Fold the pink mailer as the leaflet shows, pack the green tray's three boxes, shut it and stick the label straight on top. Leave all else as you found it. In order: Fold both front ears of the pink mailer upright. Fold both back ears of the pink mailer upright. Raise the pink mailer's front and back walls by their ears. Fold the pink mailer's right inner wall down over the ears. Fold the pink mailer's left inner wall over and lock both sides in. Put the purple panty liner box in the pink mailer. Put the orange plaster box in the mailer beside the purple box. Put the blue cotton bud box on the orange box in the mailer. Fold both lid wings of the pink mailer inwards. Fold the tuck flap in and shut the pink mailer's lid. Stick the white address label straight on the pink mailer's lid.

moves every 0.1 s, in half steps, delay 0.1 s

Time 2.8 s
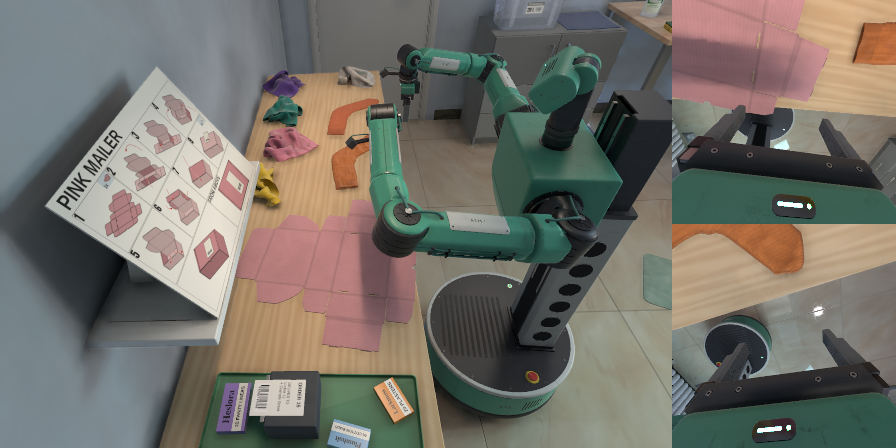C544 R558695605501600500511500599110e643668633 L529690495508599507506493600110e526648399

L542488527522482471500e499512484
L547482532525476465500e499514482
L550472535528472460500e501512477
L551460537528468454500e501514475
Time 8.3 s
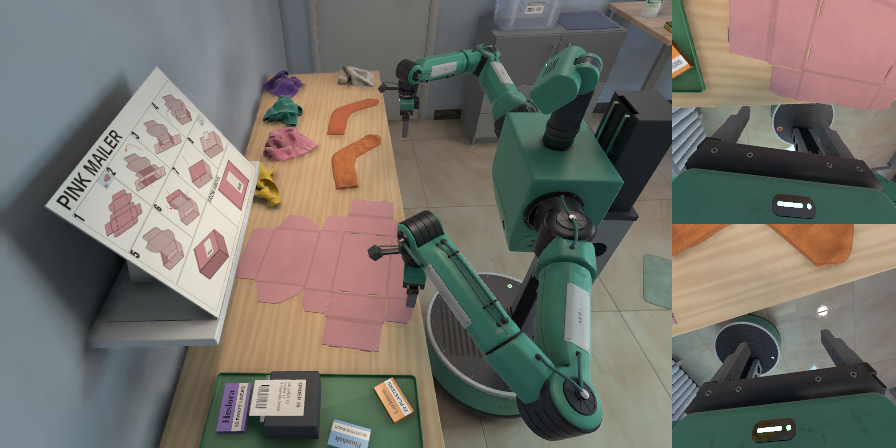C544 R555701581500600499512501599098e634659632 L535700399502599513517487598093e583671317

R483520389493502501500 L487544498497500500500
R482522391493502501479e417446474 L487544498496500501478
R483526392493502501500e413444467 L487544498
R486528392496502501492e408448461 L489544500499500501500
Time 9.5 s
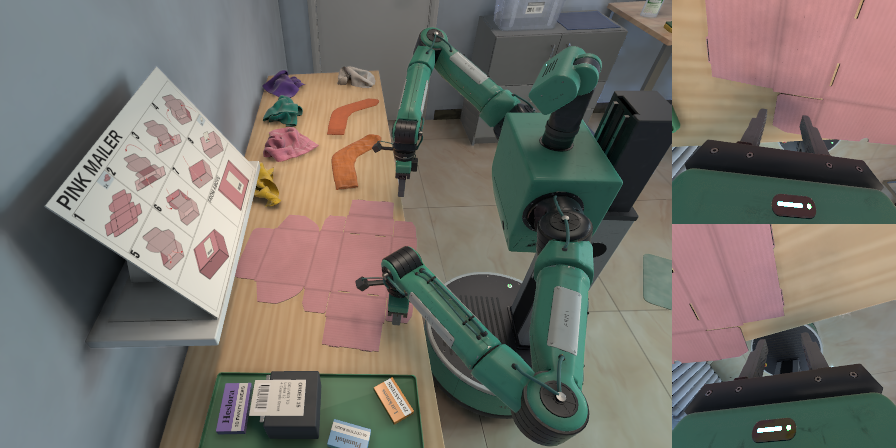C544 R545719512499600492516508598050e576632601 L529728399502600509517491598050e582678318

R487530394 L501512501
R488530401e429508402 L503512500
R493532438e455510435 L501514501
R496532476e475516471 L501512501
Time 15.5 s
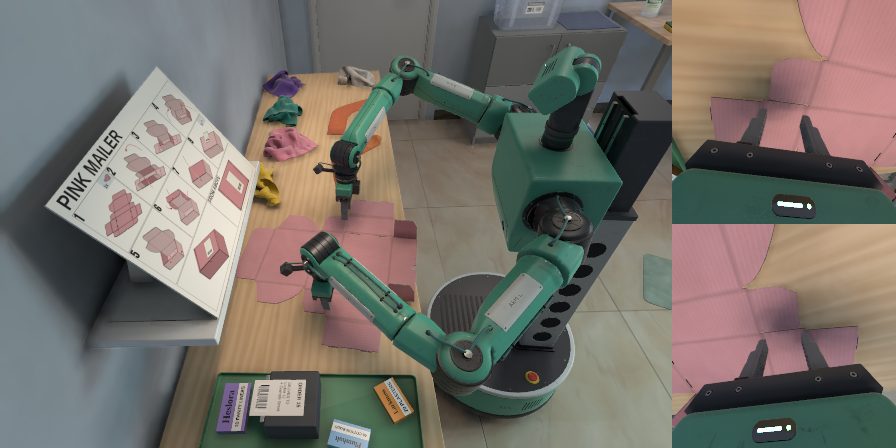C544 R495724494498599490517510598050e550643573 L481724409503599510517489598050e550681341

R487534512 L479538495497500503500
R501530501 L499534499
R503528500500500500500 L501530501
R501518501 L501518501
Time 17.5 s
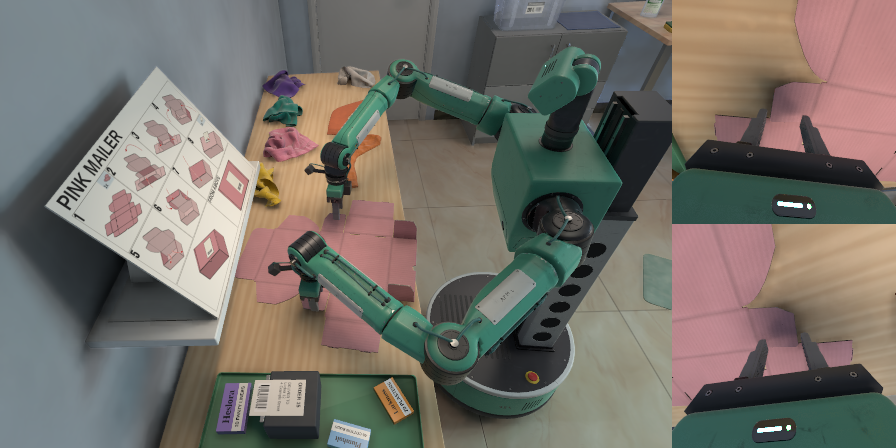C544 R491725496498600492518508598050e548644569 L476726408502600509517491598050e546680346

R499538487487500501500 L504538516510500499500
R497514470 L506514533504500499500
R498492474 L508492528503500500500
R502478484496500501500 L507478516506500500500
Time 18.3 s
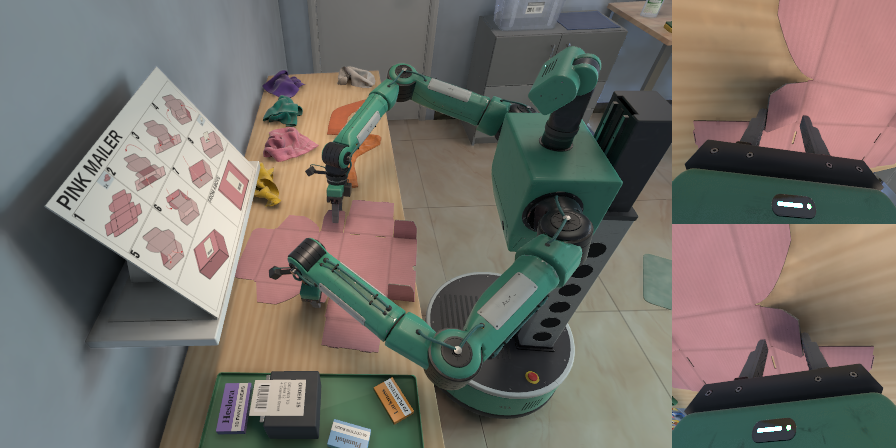C544 R490723490496597478517522596050e549649574 L477725415504597522517478596050e547684344

R492462445496500501500e486484456 L511462558
R490474437496500501493 L513474563501500499493
R489490436 L514490567501500499500e475494532
R490508437496500501488 L514508567504500499487
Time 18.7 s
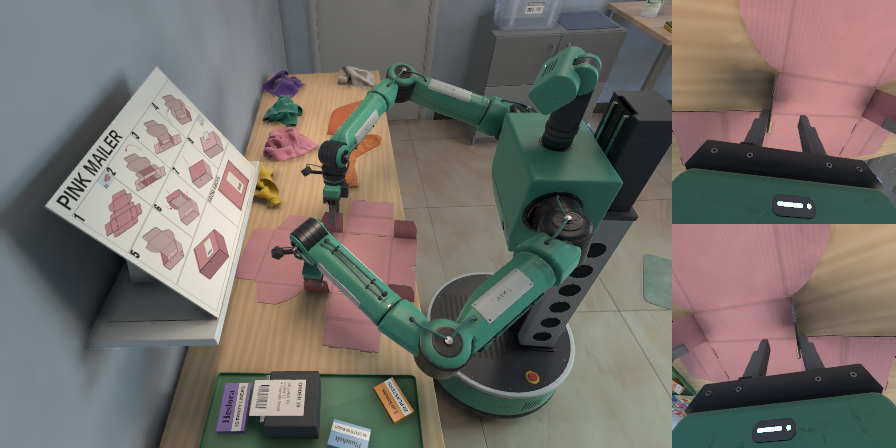C544 R488717477496597476517524595043e546646566 L479718426505597524517476596043e543682349

R493528443490500504500 L513528560510500499500
R494544453484500504495 L509544550516500499495
R497554467486500502500 L508552537513500499500
R498552480 L506552524507500499500
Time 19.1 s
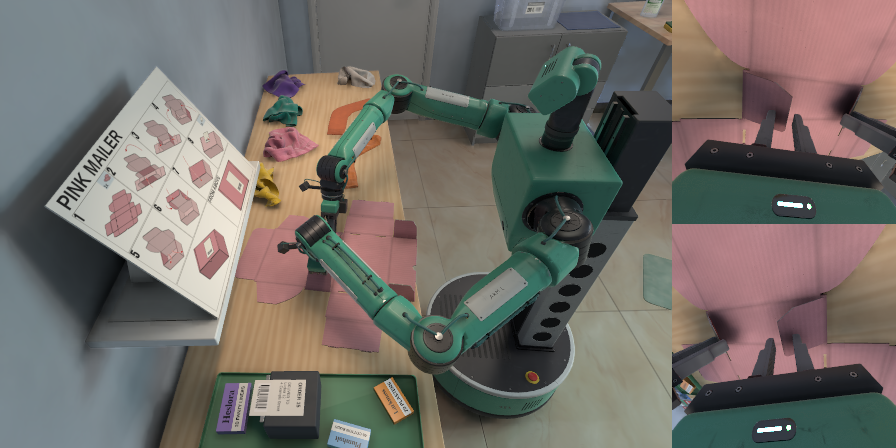C544 R486724466495595469517532593026e543651558 L481725438506595531517468593026e541685353

R500532492496500501500 L503532511
L503510503503500500500
R501508499
hold
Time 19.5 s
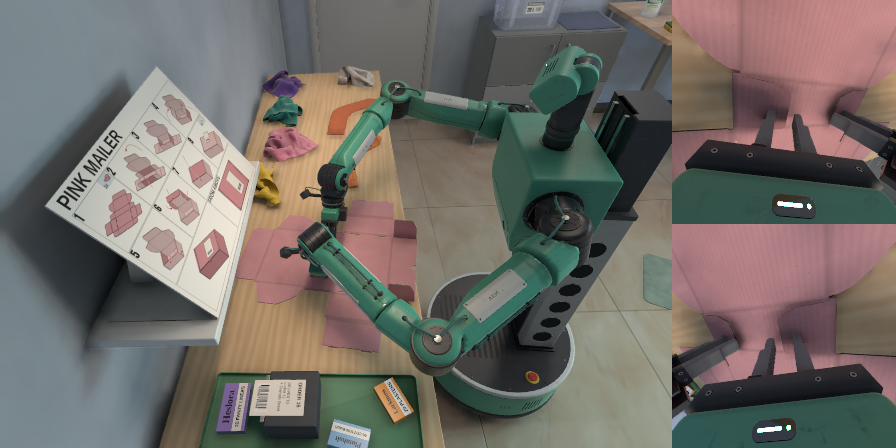C544 R486729464494594466517534593026e541656558 L481730440506594534517466592026e541689354

R501502501 L503504503
R505468517 L502484496
R508430537e517462536 L500462489
R511404547e522450540 L499448476
R517408541500500503500e523452536 L499448467
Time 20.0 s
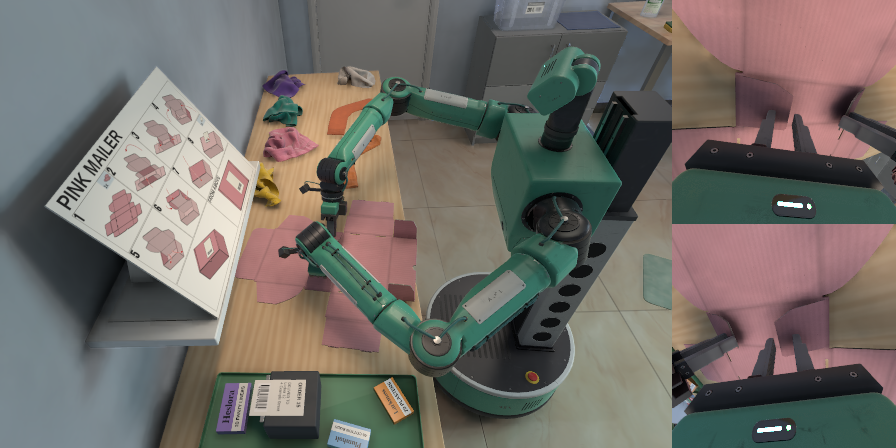C544 R486722468494594466517534592026e543652561 L481727439506594534517465592026e541688353

R531442523507502513500e523450527 L498450466
R547476505512504524500e524444516 L497452470
R561494495513506531500e524438505 L498450480499500499500
R565502493513506531509e524434494 L499452487496500498500
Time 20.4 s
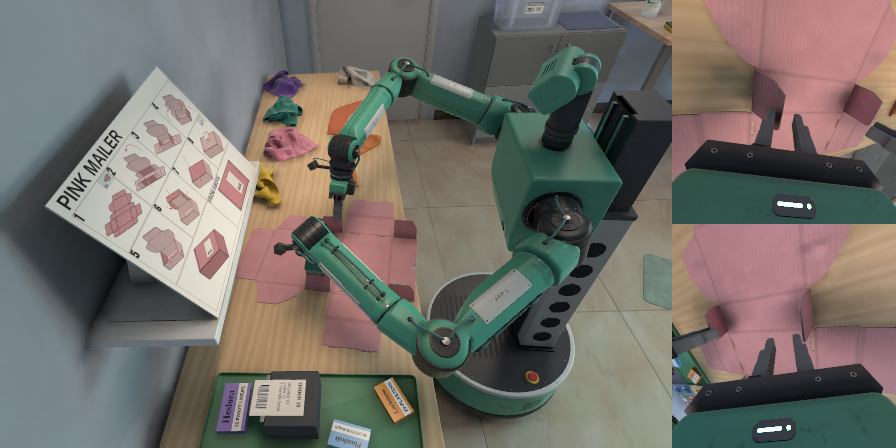C544 R491710473487594469515532593026e549640568 L480718432506594534517465592026e543683350

R568506493513506531500 L500466486490500493500
R569506495515506533509 L501484480486500488506
R569508495515506533500 L499496479483502488500
R565508496513506531510 L499498479483502488519
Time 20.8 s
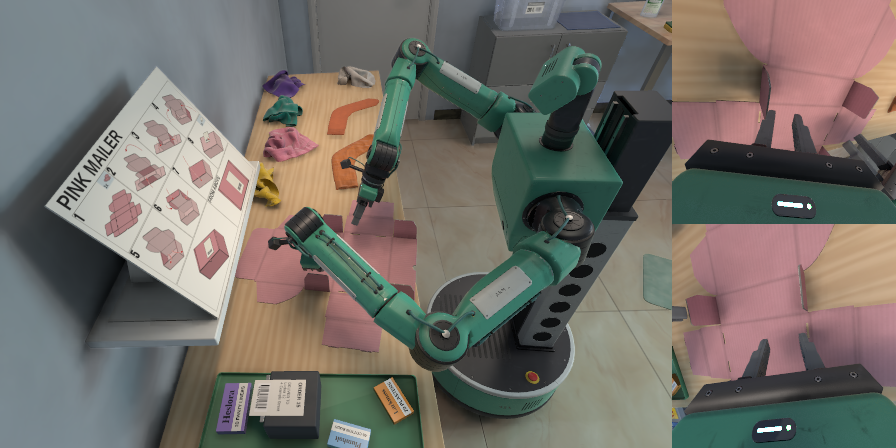C544 R506711472460590482512525596044e554625564 L479709428511595528515470594032e541679352

R561506497513506531500 L496504482485500487500
R557506499515508533500 L493510484485500487505
R552508500515508533500 L489516488485502490500
R551508501516508532500e498484411 L485520495485504490500e476480539
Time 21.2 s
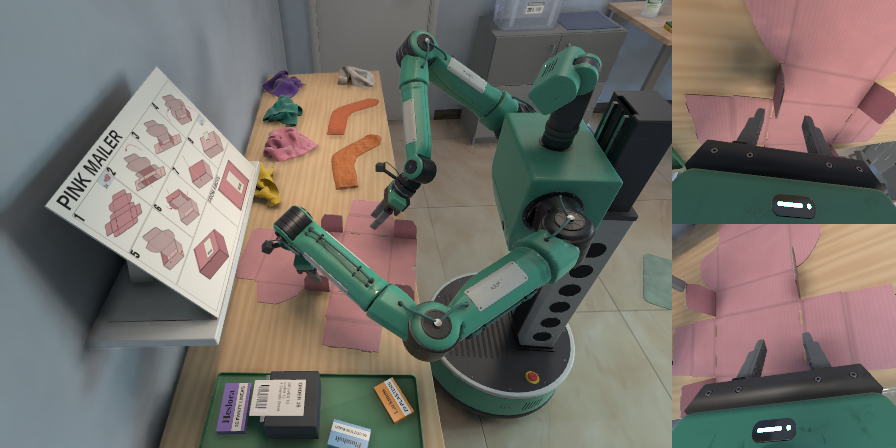C544 R518712471441580491511519598054e556616552 L478710424519596518513479597056e538677356

R549506503516508532500e500488401 L482522501485504487500e473470545
R552506503516508532503 L482518504485504487500e473472550
R554508501515506533500 L483520505485504487500e473476556
R554510501515506533500e489534395 L483524508486504488500e474480560
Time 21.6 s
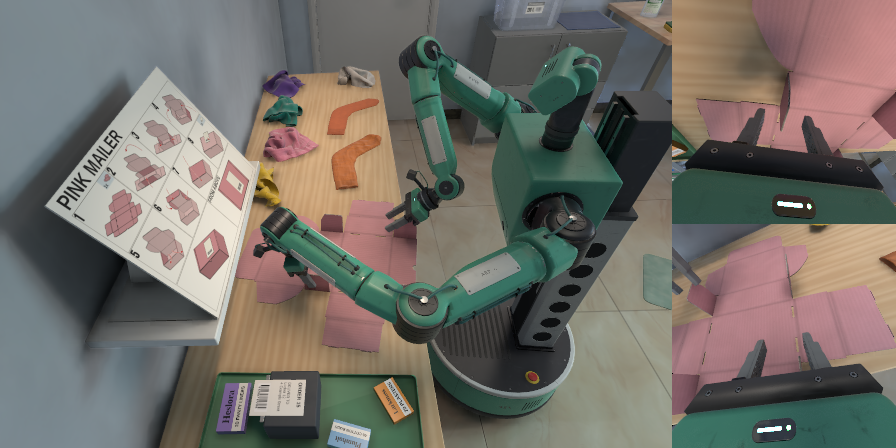C544 R530714471421561505513509599056e556614531 L474715423530595505515490598056e533672365

R557510501516508532500e481556402 L480524511486504488500e473484567
R555510503515508530500e491556401 L481524512486504488500e474496571
R535504502509504519500 L490512510492502494500
hold
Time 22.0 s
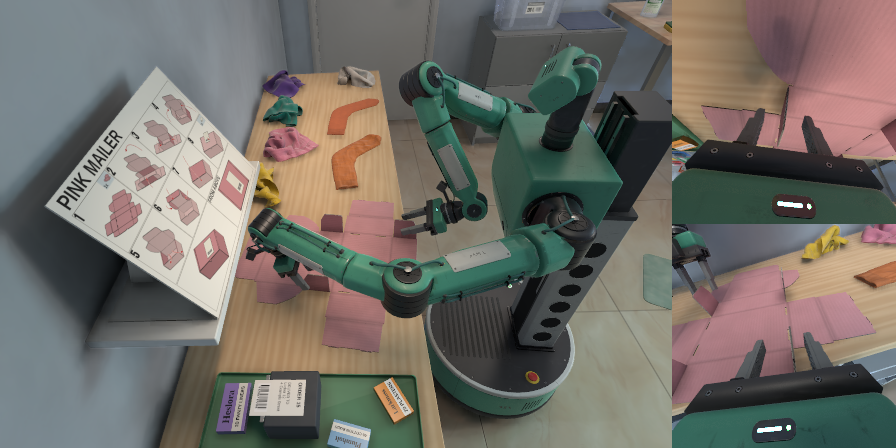C544 R540716471410542514516502599057e554623508 L470720424539592496517498599056e528668378

hold
hold
hold
hold
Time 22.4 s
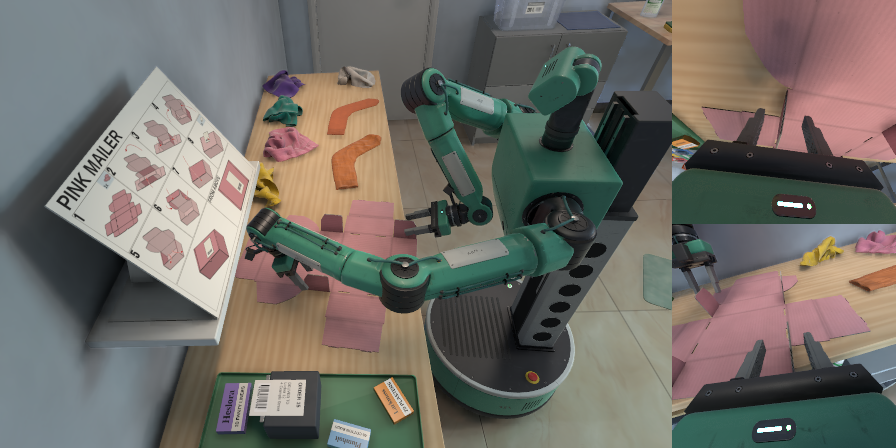C544 R543717471408537516517500599057e554624505 L469722425540591493518500598056e527669380

hold
R503500503 L503498503
hold
L503498503
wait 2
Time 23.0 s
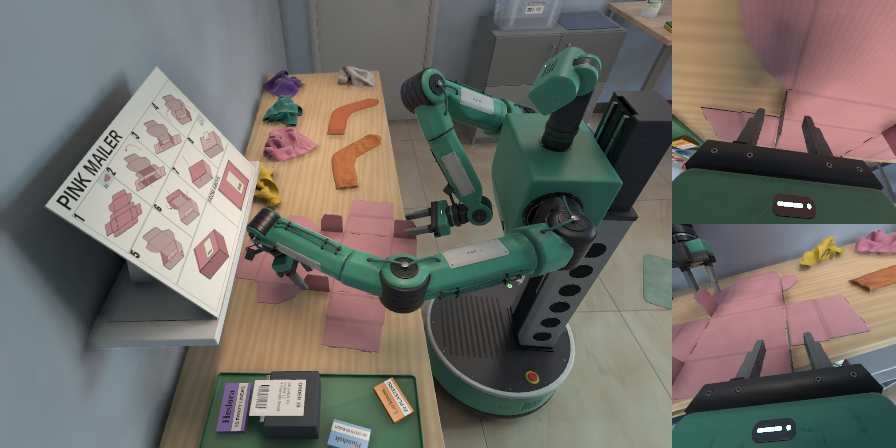C544 R543717471408537516517500599057e554624505 L469722425540591493517500598056e527669380

R504512504500500500483e483526508 L506508497500500500484
R505522509500500500463e470548515 L509516495500500500464
R504518507e477536514 L506514497
hold
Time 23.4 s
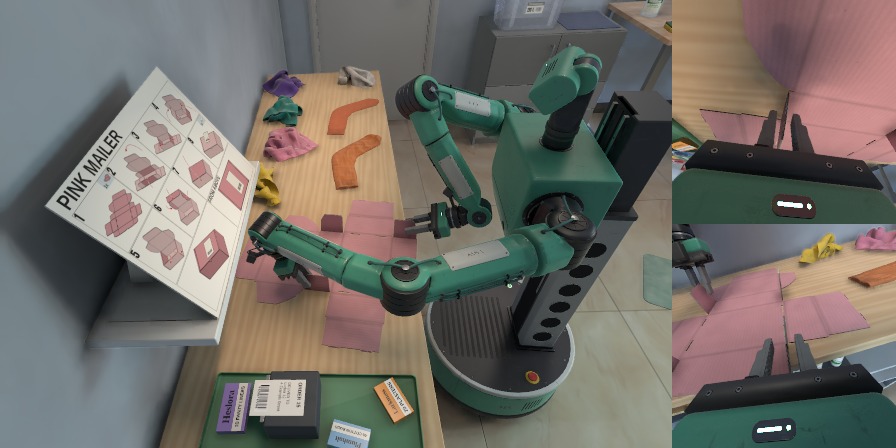C544 R544720472408537516517500599021e551629506 L470724424540591493517499598020e528670379

hold
R501498501499500501480 L504496502500500500480
R501498501
L501498501
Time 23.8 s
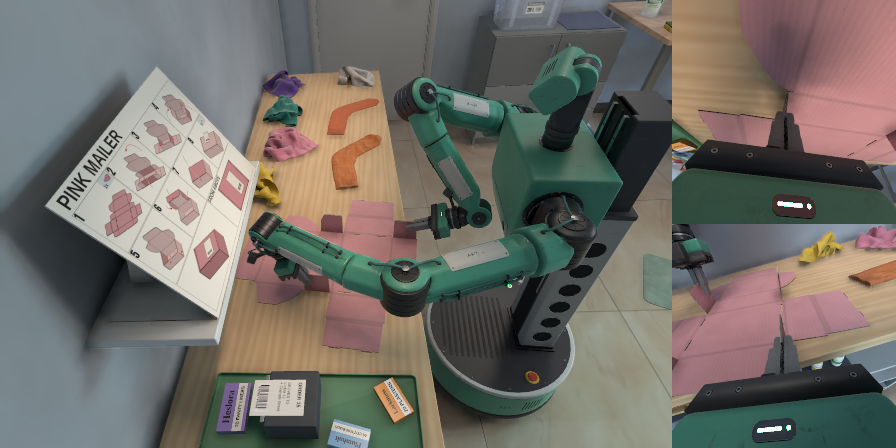C544 R544720472408537516517500599003e550630507 L470724424540591493518499598003e528670378

hold
R501498501500500497500
R494494503499500484500
R489490505497500470500
R484488507492500463500
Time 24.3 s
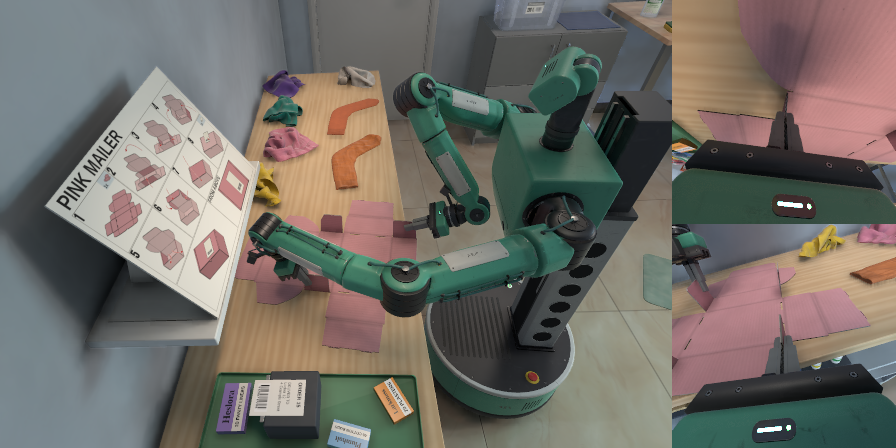C544 R543719472412544515517500599002e550629510 L470724424540591494518499598002e528670379

R486488505492500463500 L503496500499500501500
R484490504494500462500 L507492499501500513500
R483494502494500462500 L511486497504500527500
R483494505494500462500 L514482498506500536500
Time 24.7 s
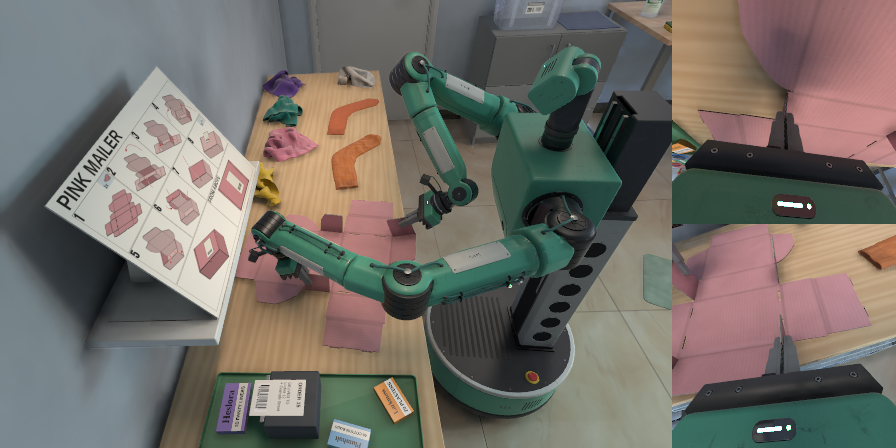C544 R538717473427568512517500599002e549624532 L471723424534594494517500598002e528669376

R483496505494500462500 L517482498506500536500
R481498507493502460500 L517482498506500538500
R481498507493502460500 L518484499506500538500
R481500507492500463500 L520486498506500538500e538494439
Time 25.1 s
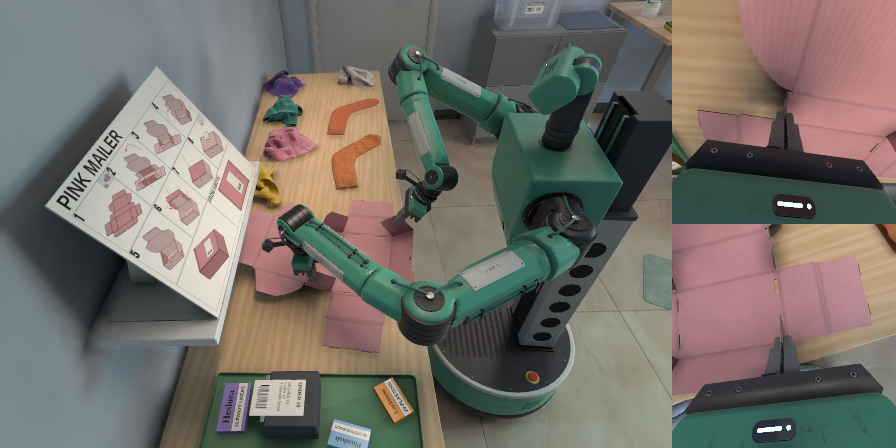C544 R534717474450586509517500599002e550626549 L474720423507600499517500599002e536667360

R483502505492500463500 L520486498507500540500e541494439
R483504505494500462500 L521488496507500540500e541498444
R483506505494500462500 L521490496506500538500
R484506507492500463500 L521492496506500538500
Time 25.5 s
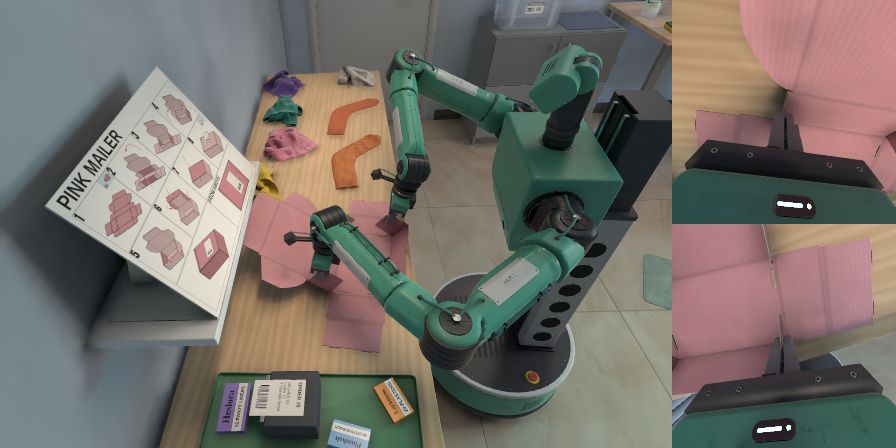C544 R530717474473596505517500599002e549632560 L478718423482598503517500598002e544666347

R484508507494500462500 L520494495505500540500
R484510507494500462500 L521496493506500541500
R486512505494498462500 L521498493506498538500
R487514507494498462500 L521500493506498538500
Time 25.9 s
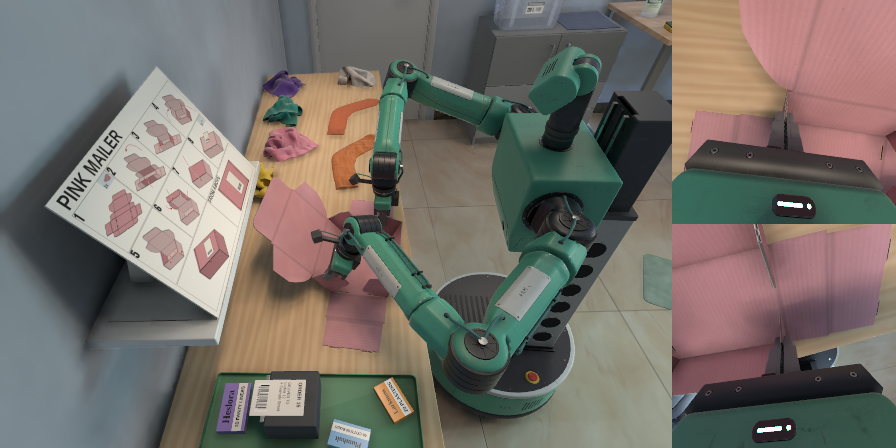C544 R526719475504600499518500598002e547642564 L483716422452587509518500598002e554668337

R489514505492500463500 L520502495505498540500
R491514505494500464500 L520504492505498540500
R493514504494498470500 L519506493506498538500
R498508504496498482500 L517508492506498538500
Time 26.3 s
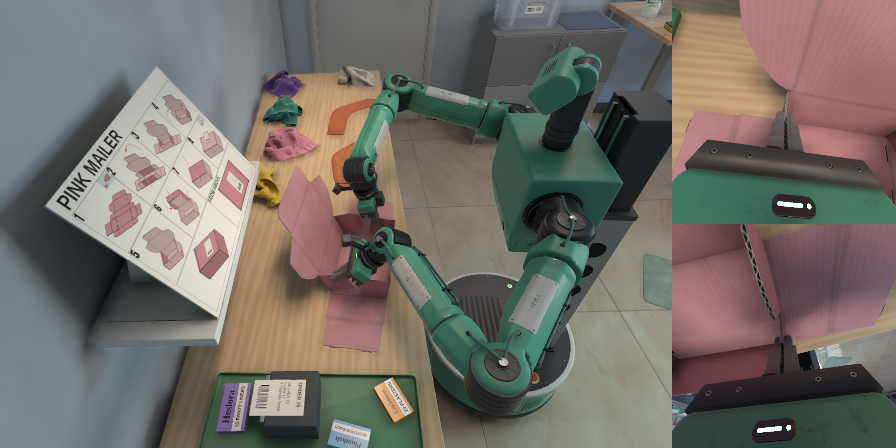C544 R523721476528596495518500598002e544653564 L488716422432572512518500598002e562673329

R503504503 L517510492505498540500e527528485
R506502503499498499500 L517512492506498538500
L516514493506498536500
L509514495502496523500
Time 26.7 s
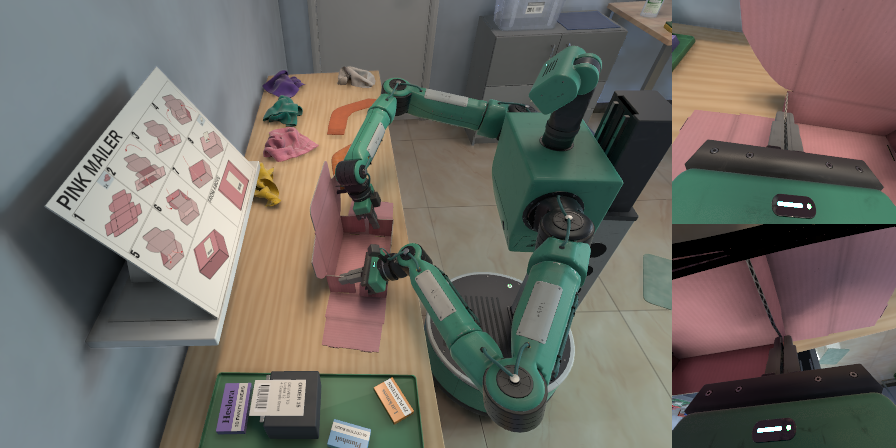C544 R522722476535593494518500598002e543656563 L492717421415550516519500598002e570678325

L500514497
L497514497
hold
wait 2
R506502503499498499516
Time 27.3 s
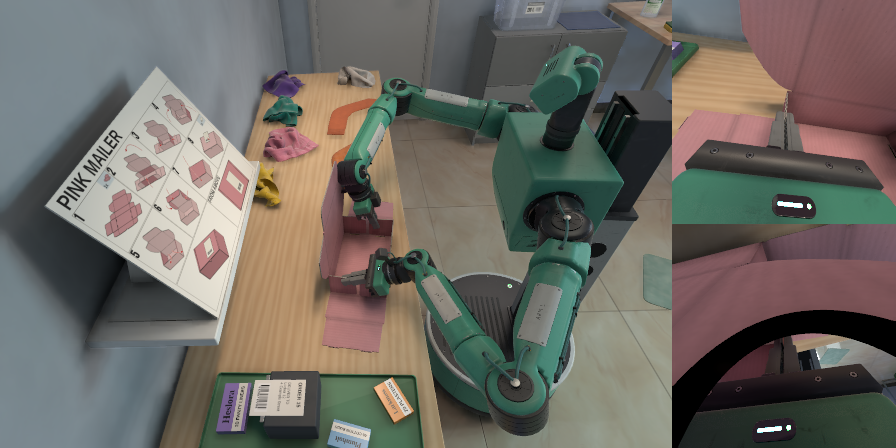C544 R522722476535593494518500598002e543656563 L494718421411542517518500598002e571681324

hold
hold
hold
R501492501501498501508
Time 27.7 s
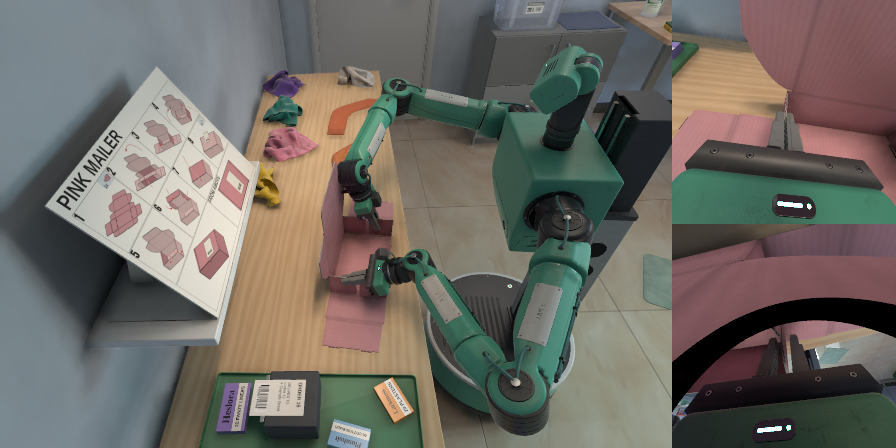C544 R523723476536593493517500598018e543657563 L494718421411542517518500598002e571681324

R506460500504500513500
R511430500504500524500e517434509
R507428510501500533500
R497446523499502534500
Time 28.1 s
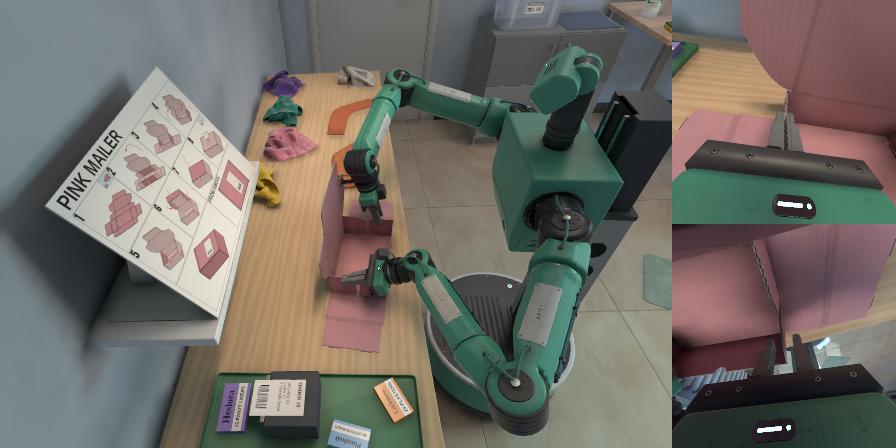C544 R524713476524597495517500599026e545649564 L494718421411542517518500598002e571681324

R484466535496504534500
R476482542493504534494
R473488545492504535500
R476488545492504535496 L496514496501498501500
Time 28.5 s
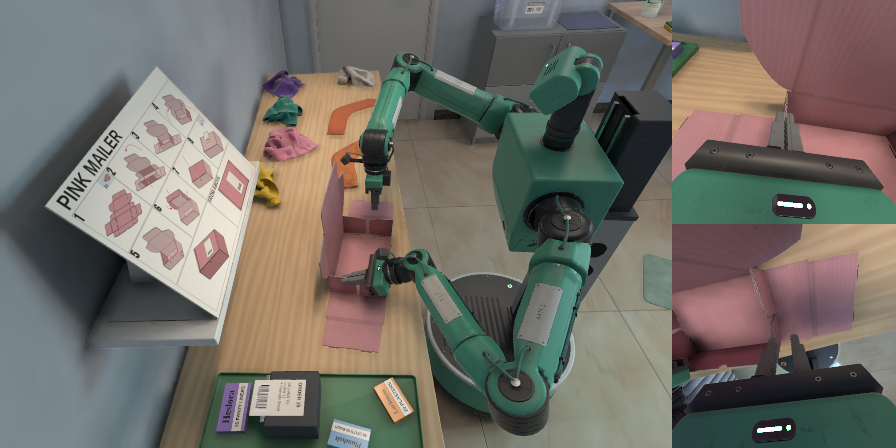C544 R521707483501600492518507598020e551641574 L494718421411542517518500598002e571681324

R476486545492504535500e539486559 L496514493507498502500
R476484547491504534496e541490558 L496516490511498500500
R480482555489504532500 L496516490514498500500
R486482566486504529496 L496516490514498500500
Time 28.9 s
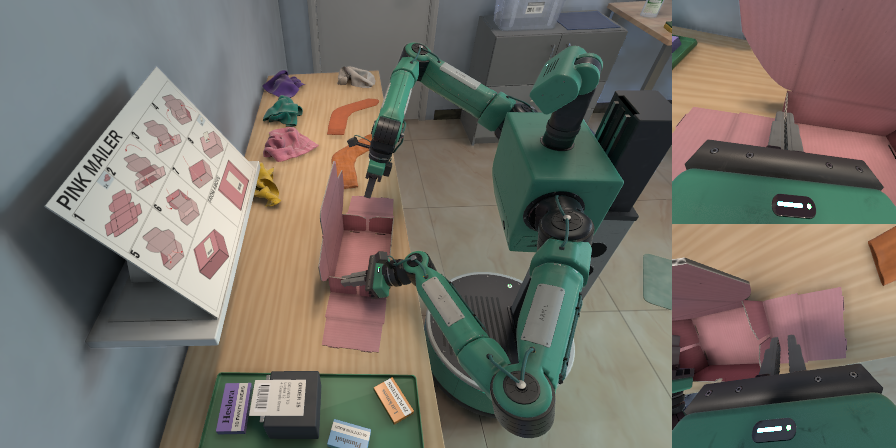C544 R515704493475596486518519597012e560638587 L494718420411541519518495598002e573681323

R494480580481504524500 L496516490514498500500
R503482591474504516500 L496516490516498499500
R512492591473502509500e603548600 L496516490514498500500
R515508585476500506493 L496516490514498500500
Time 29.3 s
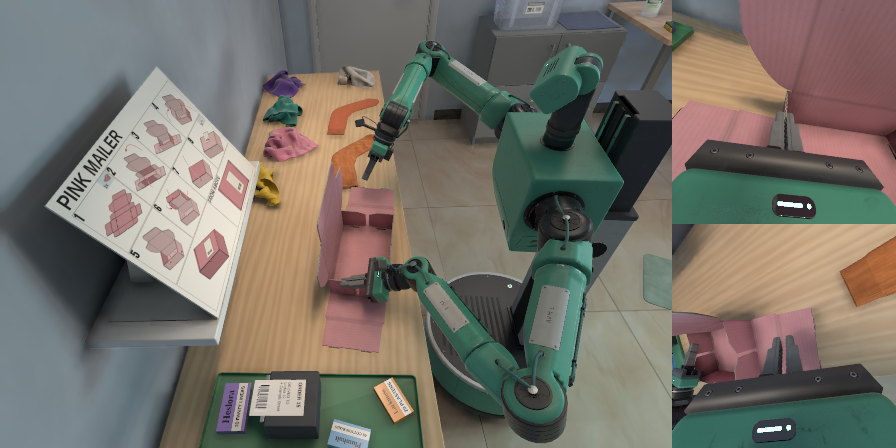C544 R514700512457586471516538591007e576644608 L493718418412541524518483597002e577681321

R510546554486500502500 L496514490516496499500
R502580517494500500500 L496514493514496500500
R494578464 L497514494508496500500
R489556433e432510460
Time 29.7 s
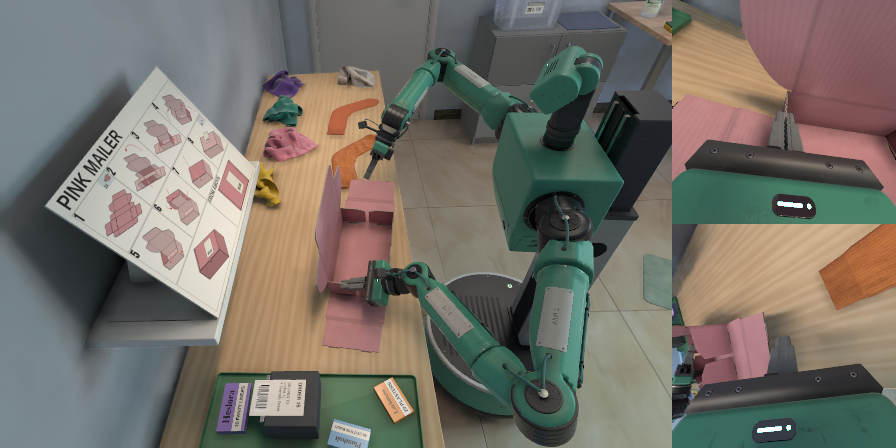C544 R516709521456582463515547587000e590655620 L493718417412540527518474595002e581681319

R492522442e443494460 L499514501493496504500
R497496470500500500512 L498514507483496505500
R498488483 L500514511476498506500
R498492480500500500518 L498514513476498506500e461506523
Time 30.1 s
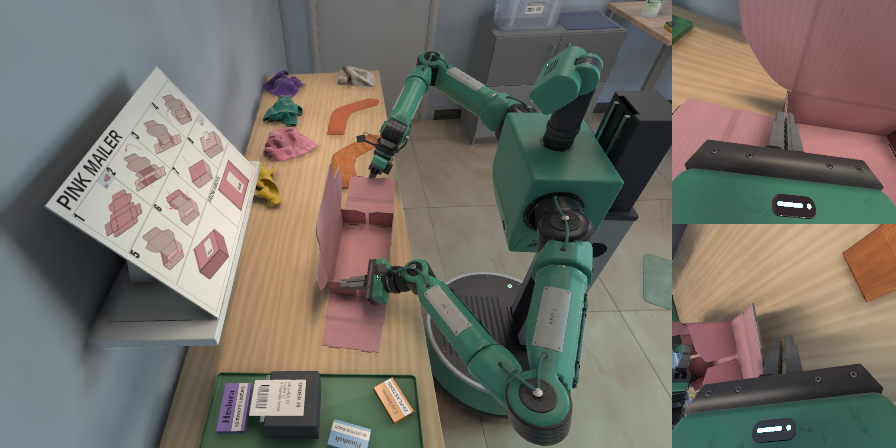C544 R514715510456582463515547587012e580655613 L493718418412541524518482597002e579681320

R496496476 L500514511476498506500
R496496473500500500509 L498514510479498507500
R494490462 L498514504486498505500
R491482447500500500512
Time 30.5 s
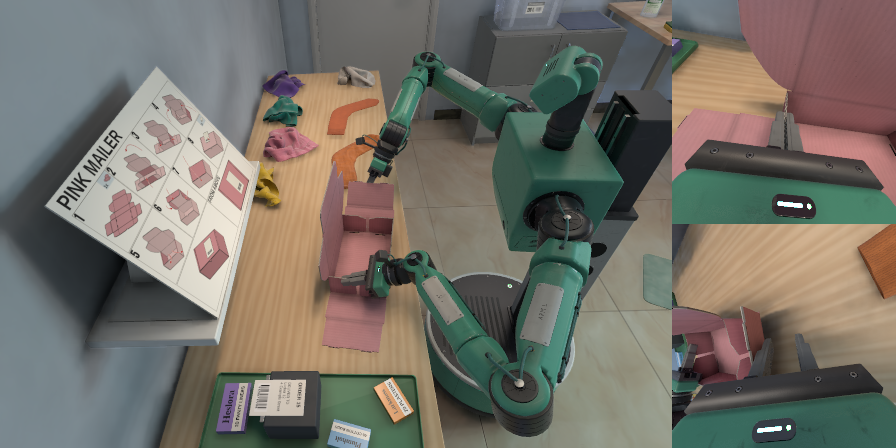C544 R513715506456582463515547587033e575655610 L494718420411542518518497598002e572681323

R492480442 L497514497
R490482440500500500511
R490484440e459482451
R490488440501500501508
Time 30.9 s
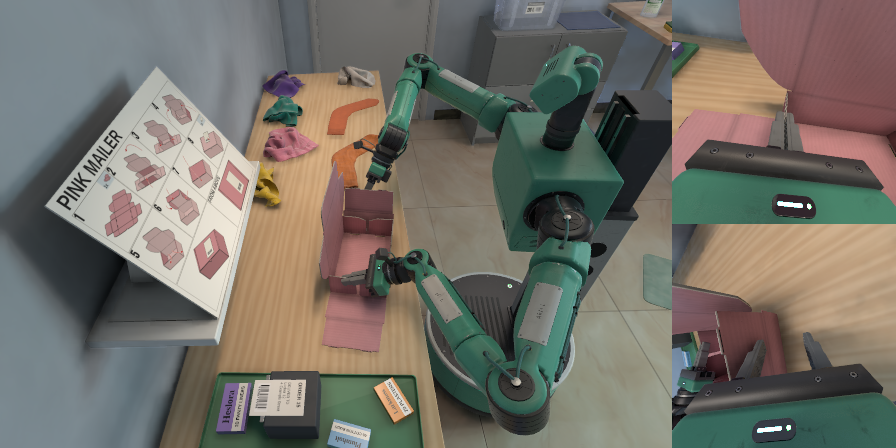C544 R511710493456582463515547587056e566652601 L494718421411542517518500598002e571681324

R492496445504500502500
R493502449507500499503
R493508452511500497500
R493514452514498498500 L497514500497498503500
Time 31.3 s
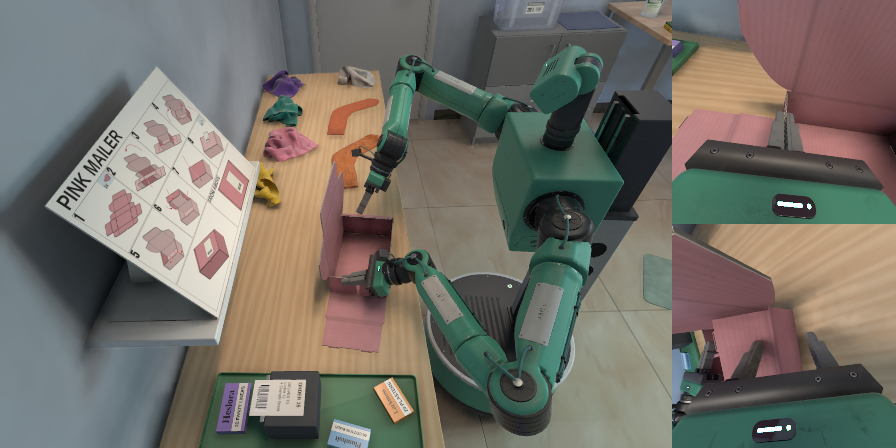C544 R509710481456584467516543589066e558649590 L494718420411542517518499598002e572681323

R493524457521498496500
R495532466528500495495
R498536477533500494500
R500538492534500492497e475482424
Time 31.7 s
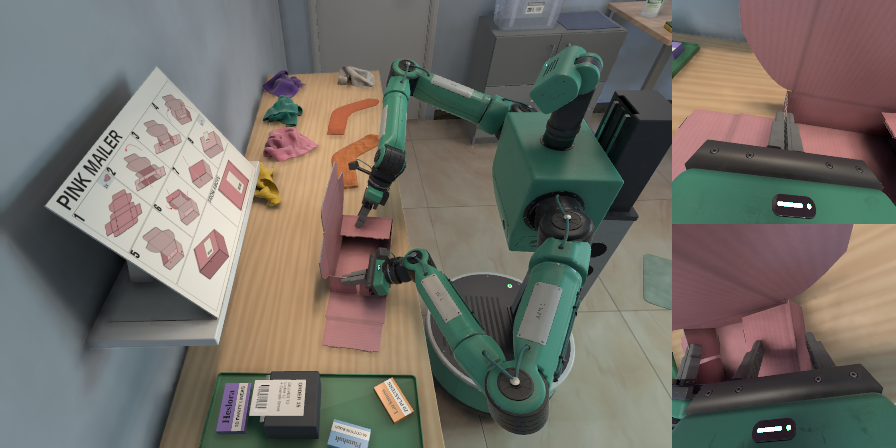C544 R507715473458589483516526595061e550646574 L494718421410542516518500598002e571681324

R501538504536500494500
R503538509536500494496
R503540511534500492500
R502538514533500494495
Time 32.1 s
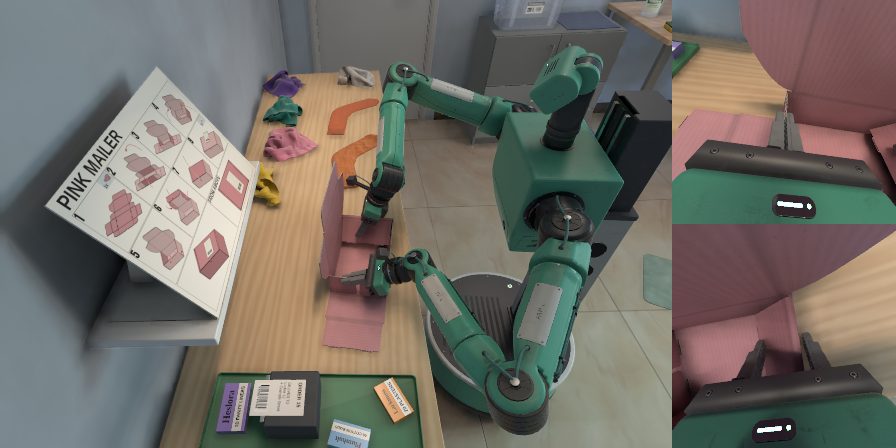C544 R508723474463593506517500599054e545642559 L494718421410542516518500598002e571681324

R504522518521500496500
R504508518507500499487
R504500518
R501498518496500501490
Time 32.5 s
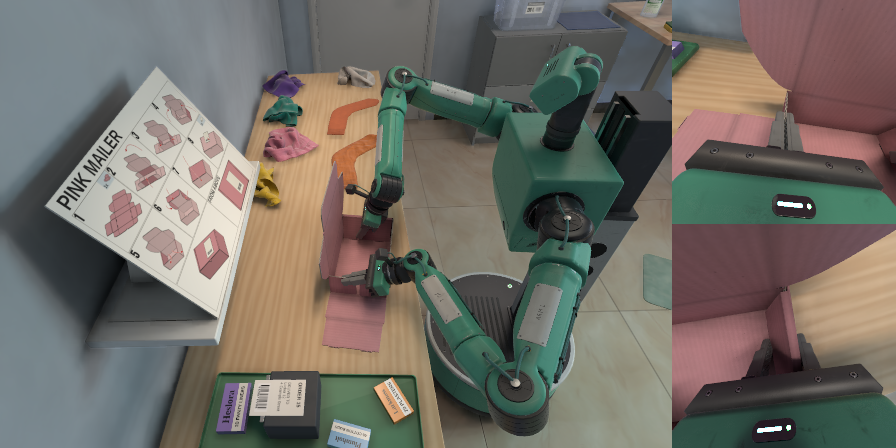C544 R508727476465592517517488598037e543643552 L494718420411542517518500598002e571681324

R497498514486500502485
R491502511483500502500
R491500508489502503490
R496498507497502500488
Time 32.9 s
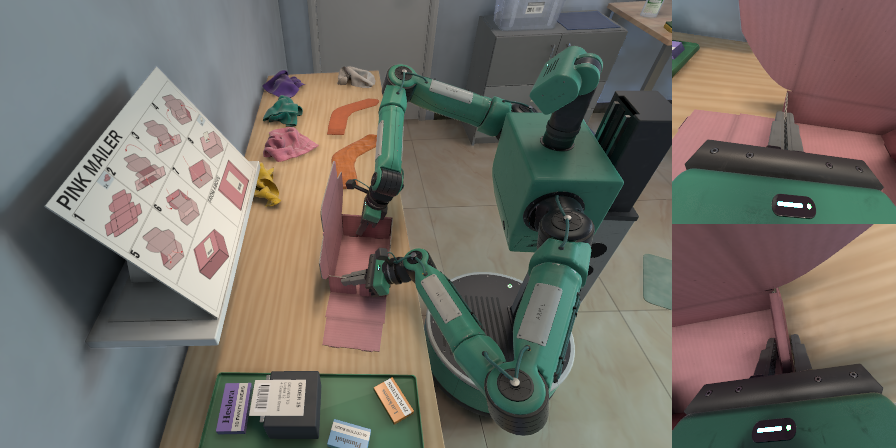C544 R508727477463593507516499599023e545644560 L494718421411542516518500598002e571681324

R497500506
hold
R498508504
R498520504503502500493
R498530504
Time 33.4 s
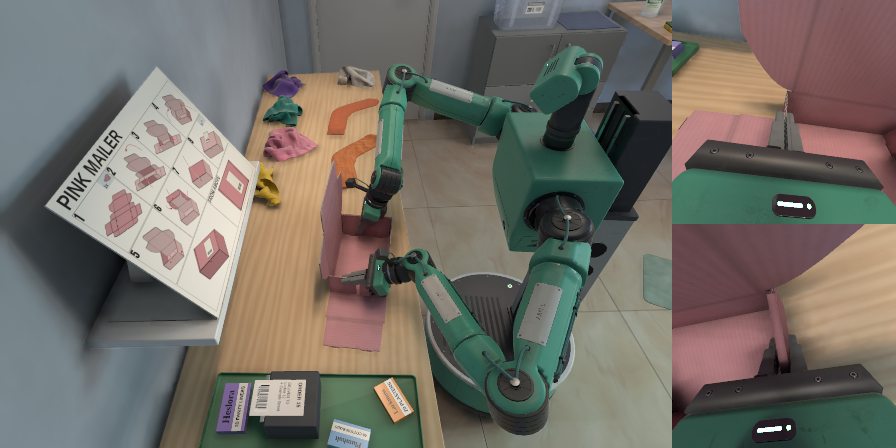C544 R507727478463593505516502599015e545645561 L494718421411542516518500598002e571681324

R498540504
R498552504
R498564504
R498570504503502500504
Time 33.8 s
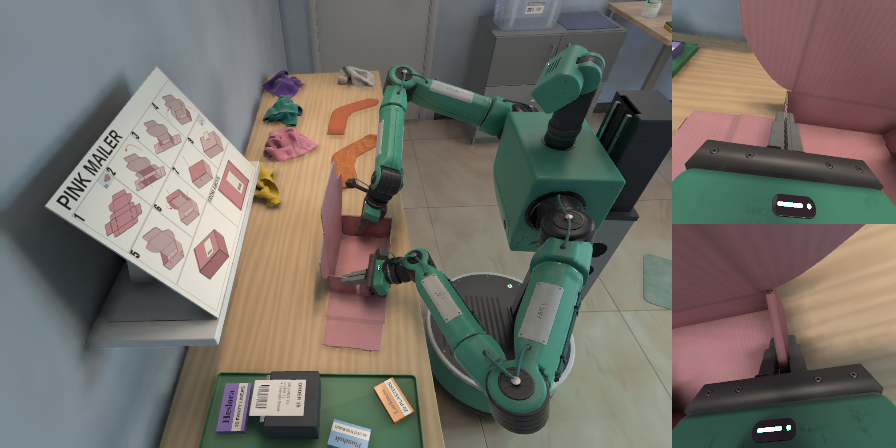C544 R507728478463593504516502599014e545646561 L494718421410541516518500598002e571681324

R497502500500500500500 L497502500500500500500
R496502498500500497505
hold
hold
